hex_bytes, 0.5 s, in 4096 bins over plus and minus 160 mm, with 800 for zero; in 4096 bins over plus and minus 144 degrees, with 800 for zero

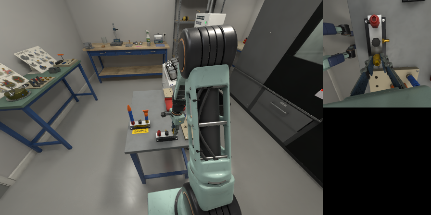R 90 623 453, 0 100 0, -31 0 95, 24. Base. Camera 664, 0 67 75, 100 0 0

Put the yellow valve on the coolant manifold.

8008008047FE801B74FFF800800800
